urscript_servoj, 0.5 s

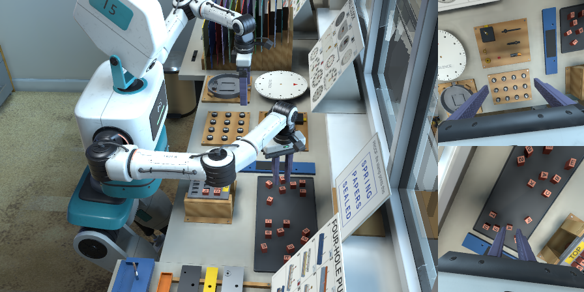R joints 92 8 -92 69 -87 90 127, 521 -9 827, -1 0 -100, -92 -40 0, 28. L joints 140 65 -125 115 113 -93 44, 380 320 946, 0 0 -100, 0 -100 0, 128. Torso joints 252. Base. Camera 518 -1254 1958, -12 77 -62, 99 12 -5
servoj([1.6078, 0.1310, -1.5982, 1.1976, -1.5232, 1.5651, 2.2237]) # right
rq_move(199) # right
servoj([2.4509, 1.1317, -2.1812, 2.0038, 1.9647, -1.6202, 0.7718]) # left
rq_move(0) # left
set_torso([0.252])
set_base([0.000, 0.000, 0.0000])

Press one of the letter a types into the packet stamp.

servoj([1.5809, 0.1177, -1.6136, 1.1687, -1.5440, 1.5347, 2.2818]) # right
servoj([2.4506, 1.1322, -2.1812, 2.0031, 1.9651, -1.6200, 0.7708]) # left
set_base([0.000, 0.000, 0.0001])
